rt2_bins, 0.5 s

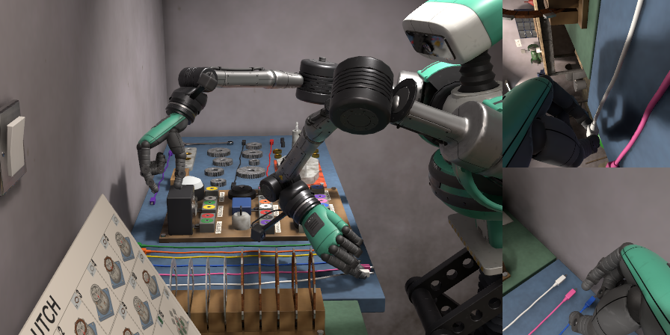R 666 78 164, -16 34 -93, 91 42 -1, 17, tips 15 25 124, 15 69 126, 6 44 75, -10 40 66, -21 39 60. L 308 151 15, -77 -1 -64, 1 -100 -1, 0, tips 15 -36 124, 16 -58 126, 6 -44 65, -9 -41 57, -21 -41 52. Base. Camera 489 1377 591, 1 -96 -29, -100 -1 -2

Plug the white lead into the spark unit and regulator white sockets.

0 128 129 117 128 128 128 211 128 128 128 128 128 128 128 128 128 128 128 128 128 128 128 137 130 168 128 127 65 255 127 133 129 127 123 130 128 128 128 128 127 129 128 128 128 128 128 128
